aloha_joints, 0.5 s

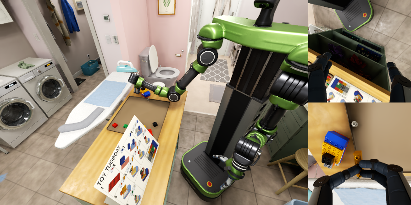R joints 47 24 90 -51 -103 -98, 375 -689 105, -2 -23 -97, 80 59 -15, 0, tips 0 -9 130, 12 7 131, -12 8 131. L joints 6 -16 142 -8 -101 -128, 360 211 105, 4 -40 -92, 56 77 -31, 126, tips 0 75 145, 12 -74 147, -12 -74 147. Torso joints 641. Base. Camera 787 325 880, -37 -66 -65, -84 54 -6
[0.110, -0.285, 2.478, -0.148, -1.763, -2.239, 1.00, 0.000, 0.075, 0.145, 0.012, -0.074, 0.147, -0.012, -0.074, 0.147, 0.814, 0.418, 1.577, -0.896, -1.799, -1.704, 0.00, 0.000, -0.009, 0.130, 0.012, 0.007, 0.131, -0.012, 0.008, 0.131, 0.641, 0.000, 0.000, 0.000]

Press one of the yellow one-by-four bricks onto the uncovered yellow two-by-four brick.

[0.109, -0.284, 2.477, -0.149, -1.763, -2.239, 1.00, 0.000, 0.075, 0.145, 0.012, -0.074, 0.147, -0.012, -0.074, 0.147, 1.042, 0.277, 1.788, -0.492, -1.326, -2.558, 0.00, 0.000, 0.003, 0.122, 0.012, 0.001, 0.128, -0.012, -0.001, 0.126, 0.641, 0.000, 0.000, 0.000]
